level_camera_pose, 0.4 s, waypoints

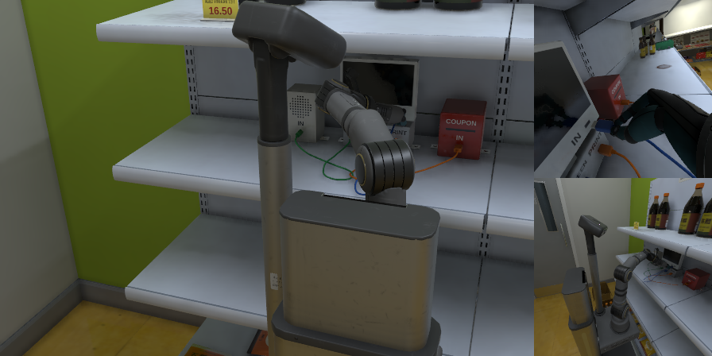R 286 486 1354, 33 54 77, 91 5 -42, 0, tips 13 31 105, 14 45 106, 5 37 57. Base. Camera 593, -2 42 91, 100 4 0
R572622589533554577591505458000t500500500i500500500m500500500 B500500500

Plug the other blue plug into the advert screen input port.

R572621590531559574590507457000t500506498i501493498
